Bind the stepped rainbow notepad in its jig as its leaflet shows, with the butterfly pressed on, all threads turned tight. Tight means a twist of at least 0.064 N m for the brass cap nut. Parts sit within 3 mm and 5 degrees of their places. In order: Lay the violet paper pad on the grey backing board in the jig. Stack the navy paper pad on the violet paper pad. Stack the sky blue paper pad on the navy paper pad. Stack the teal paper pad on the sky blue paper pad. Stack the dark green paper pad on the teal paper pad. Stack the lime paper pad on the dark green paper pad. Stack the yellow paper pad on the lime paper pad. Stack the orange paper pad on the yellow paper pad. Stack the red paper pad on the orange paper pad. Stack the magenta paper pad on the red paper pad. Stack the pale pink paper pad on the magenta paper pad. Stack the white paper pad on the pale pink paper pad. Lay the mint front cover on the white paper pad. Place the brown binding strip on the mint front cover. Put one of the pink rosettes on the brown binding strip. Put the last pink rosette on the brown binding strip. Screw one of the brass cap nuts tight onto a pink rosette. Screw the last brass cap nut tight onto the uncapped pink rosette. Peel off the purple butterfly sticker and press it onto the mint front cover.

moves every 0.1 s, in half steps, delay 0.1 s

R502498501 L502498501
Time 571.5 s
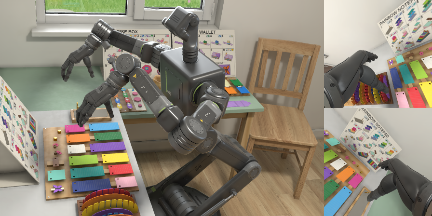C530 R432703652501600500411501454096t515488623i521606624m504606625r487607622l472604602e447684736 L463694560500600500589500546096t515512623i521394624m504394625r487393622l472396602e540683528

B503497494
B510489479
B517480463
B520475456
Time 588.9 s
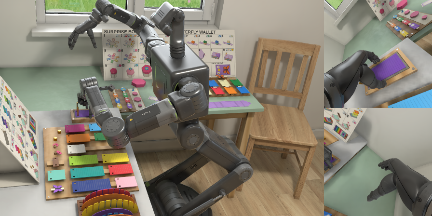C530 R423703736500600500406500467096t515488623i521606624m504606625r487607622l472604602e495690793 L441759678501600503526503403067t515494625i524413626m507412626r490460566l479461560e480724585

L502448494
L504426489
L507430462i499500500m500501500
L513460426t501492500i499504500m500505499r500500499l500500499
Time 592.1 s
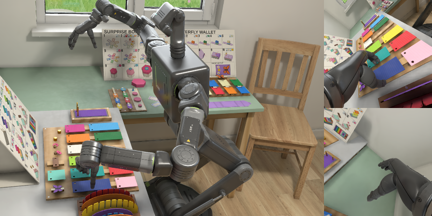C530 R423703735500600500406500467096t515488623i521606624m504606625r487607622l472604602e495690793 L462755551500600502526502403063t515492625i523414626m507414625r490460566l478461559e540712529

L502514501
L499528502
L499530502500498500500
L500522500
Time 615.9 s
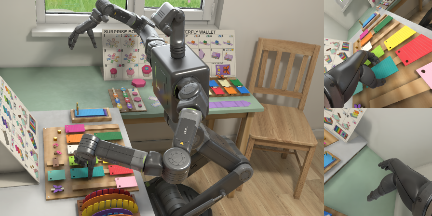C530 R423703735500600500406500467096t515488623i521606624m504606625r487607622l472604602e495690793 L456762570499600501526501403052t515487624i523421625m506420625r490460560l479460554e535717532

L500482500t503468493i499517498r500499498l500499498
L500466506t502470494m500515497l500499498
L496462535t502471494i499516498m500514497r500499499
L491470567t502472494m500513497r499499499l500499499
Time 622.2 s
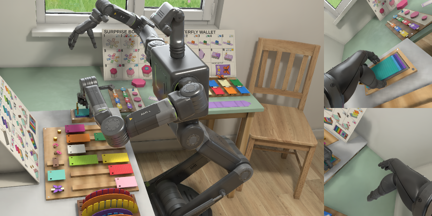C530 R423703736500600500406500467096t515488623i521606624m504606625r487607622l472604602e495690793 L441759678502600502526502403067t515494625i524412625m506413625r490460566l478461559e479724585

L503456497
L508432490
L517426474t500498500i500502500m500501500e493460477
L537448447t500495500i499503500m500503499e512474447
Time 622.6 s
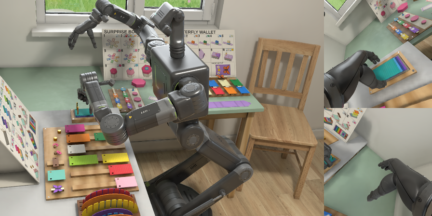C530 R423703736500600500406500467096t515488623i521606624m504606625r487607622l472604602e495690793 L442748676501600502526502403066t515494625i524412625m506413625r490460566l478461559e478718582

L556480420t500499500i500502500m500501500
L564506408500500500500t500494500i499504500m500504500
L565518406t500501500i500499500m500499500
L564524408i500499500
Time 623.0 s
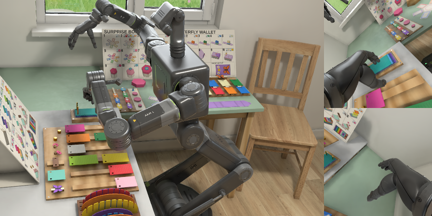C530 R423703735500600500406500467096t515488623i521606624m504606625r487607622l472604602e495690793 L452746661501600502526502404059t515490625i523416625m506415625r490460566l478461559e488720565

L563528410500502500500m500498500
L559528415499502502500
L555526422
L545520439
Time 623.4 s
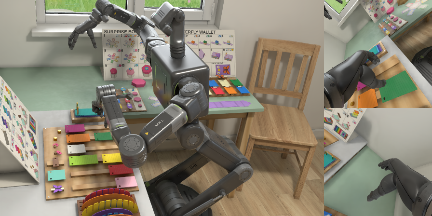C530 R423703735500600500406500467096t515488623i521606624m504606625r487607622l472604602e495690793 L466752641499600502526503403063t515492625i524414625m506414625r490460566l478461559e504723548

L532514458
L515506480
L505502493
hold
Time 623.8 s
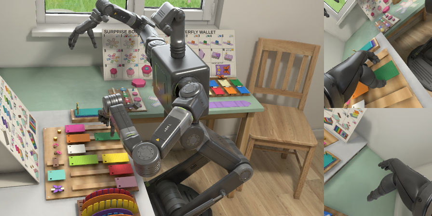C530 R423703736500600500406500467096t515488623i521606624m504606625r487607622l472604602e495690793 L470754635500600502525502403063t515492625i524414625m506414625r490460566l478461559e511724544

L501500498498500499500
hold
L501498498
L501506498
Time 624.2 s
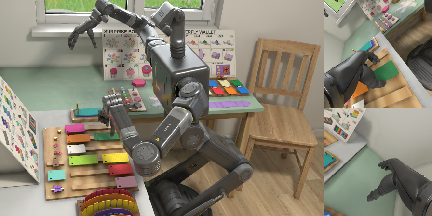C530 R423703736500600500406500467096t515488623i521606624m504606625r487607622l472604602e495690793 L470755635500600501525501403063t515492625i524414625m506414625r490460566l478461559e510723544

L501520496
L501530496
L501526498
L501518498
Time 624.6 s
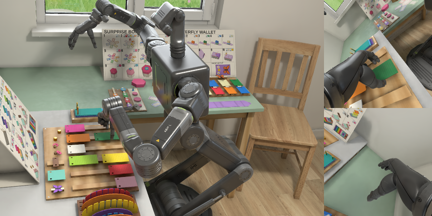C530 R423703736500600500406500467096t515488623i521606624m504606625r487607622l472604602e495690793 L470759635500600501525501403063t515492625i524414625m506414625r490460566l478461559e512726544

L501514498
L501510498
hold
hold
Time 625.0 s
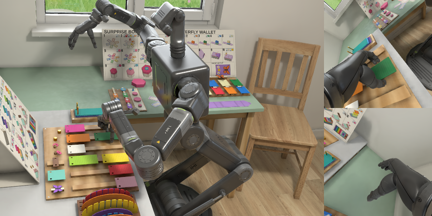C530 R423703736500600500406500467096t515488623i521606624m504606625r487607622l472604602e495690793 L470762635500600501525501403063t515492625i524414625m506414625r490460566l478461559e513727544

Lt500498500i500503500m500503500
Lt500496500i500505500m500508500
Li500505500m500505500
Lt500496500i500505500m500505500
Lt500501500i500505500m500499500
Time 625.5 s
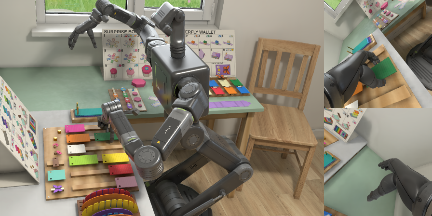C530 R423703736500600500406500467096t515488623i521606624m504606625r487607622l472604602e495690793 L470762635500600501525501403056t515490625i524419625m506419625r490460566l478461559e513727544

Lt500495500i500503500m500503500
Lt501481497i499508499m500509498r500500498l501500498
Lt502467493i499513498m499515496r500500497
Lt503465492i499516497m499516495l501500497
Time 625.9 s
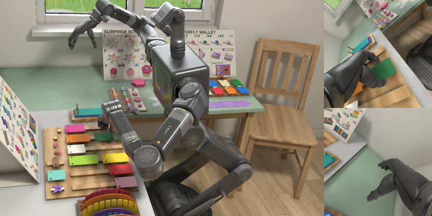C530 R423703736500600500406500467096t515488623i521606624m504606625r487607622l472604602e495690793 L470762635500600501525501403053t515488624i524420625m506420625r490460564l479461558e513727544

Lt502464492i499519497m499519495r500500497
Lr500500497l500500498
Lt502465491l500500498
Lm500517496r500500497l500499498
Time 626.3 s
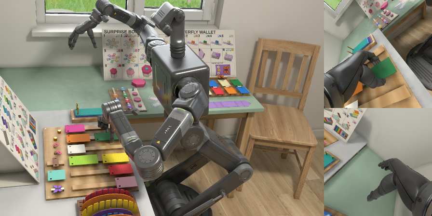C530 R423703736500600500406500467096t515488623i521606624m504606625r487607622l472604602e495690793 L470762635500600501525501403052t515488625i524421625m506421625r490460561l479461555e513727544

Lt502467492i498516497m500516496l500499498
L502490501t502470494i498515498m500515497r500499497l500499498e494490498
L502474501t502472495i498514498l500499498
L491460514t502473495m500514497r500499498l500499498
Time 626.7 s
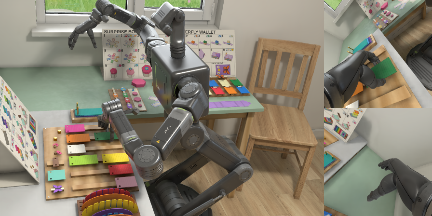C530 R423703736500600500406500467096t515488623i521606624m504606625r487607622l472604602e495690793 L470759635500600501526501403052t515488624i523421625m506421626r490459558l478459552e512725544

L474454538t502474495i499513498
L459456562t502475496m499513497r499499499
L450460576500498500500
L447462579t502473495i499514498m499514496r500499499
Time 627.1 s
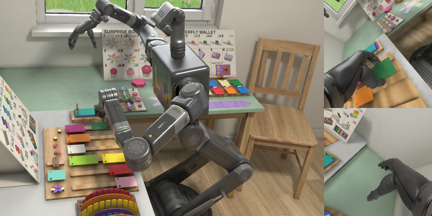C530 R423703736500600500406500467096t515488623i521606624m504606625r487607622l472604602e495690793 L461750649500600501526501403053t515488624i523421625m506421626r490458557l478459551e498722554

L445464578t502471494r500498499
L445468578t502469494i499515498m500515496
L446476583t502467492i499517497m500516495
L448484581t502466492
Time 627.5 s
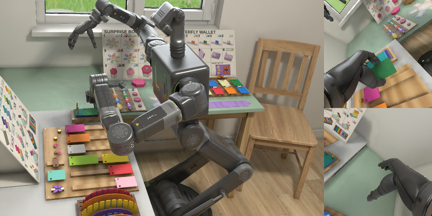C530 R423703736500600500406500467096t515488623i521606624m504606625r487607622l472604602e495690793 L449745666501600501526501403052t515488624i524421625m506421625r490457556l478459551e483718571

L450494578
L459502562t502467493e469488563
L474512538t502468493i498516497m499516496
L488512517t502470494i498515498m499515497
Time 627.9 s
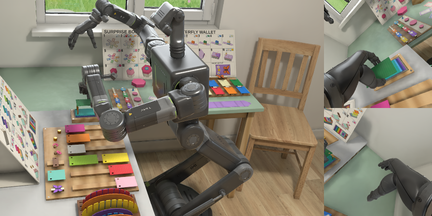C530 R423703736500600500406500467096t515488623i521606624m504606625r487607622l472604602e495690793 L441746678501600501526501403052t515488624i524421625m506421625r490457556l478459551e477716584

L499508504t502471495i499514498m500514497
Lt501473495m500513497
L501500498i499513498
Lt501474495
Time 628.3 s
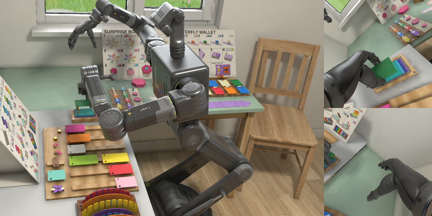C530 R423703735500600500406500467096t515488623i521606624m504606625r487607622l472604602e495690793 L441747678500600501526501404052t515488624i524421625m506421626r490457556l478459551e477717585

hold
Lt502472495i499514498
Lt502470494i499515498m500515496
L504500499
L504504499501500503500
L503510499
L503512499
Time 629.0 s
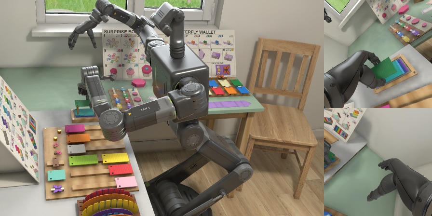C530 R423703736500600500406500467096t515488623i521606624m504606625r487607622l472604602e495690793 L441748678499600502526502404052t515488624i524421626m507421625r490457556l478459551e477718585

L503508499
hold
Lt502471494
hold
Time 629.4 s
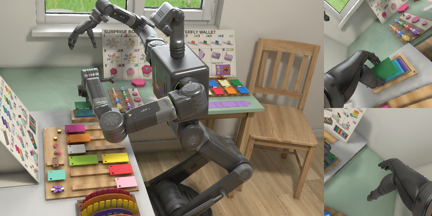C530 R423703736500600500406500467096t515488623i521606624m504606625r487607622l472604602e495690793 L441750678499600502526502404052t515488624i524421626m507421625r490457556l478459551e477719584

hold
L502504501
L503512503
L503510499
L499504496
hold
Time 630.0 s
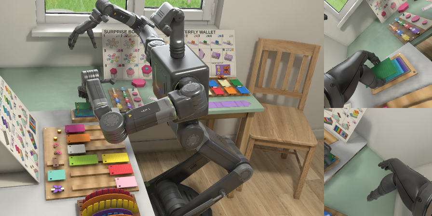C530 R423703736500600500406500467096t515488623i521606624m504606625r487607622l472604602e495690793 L441752678499600502526502404052t515488624i524421626m507421625r490457556l478459551e478720584

hold
hold
L503512499
L503526499
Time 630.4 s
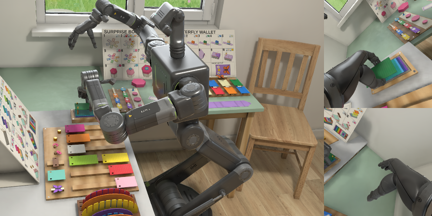C530 R423703736500600500406500467096t515488623i521606624m504606625r487607622l472604602e495690793 L441753678499600502526502404052t515488624i524421626m507421625r490457556l478459551e478720584

L503532499
L503526499t501478497i499511499m499511498
L503516499t500493500i500504500m500504500
Lt500501500i500499500m500499500
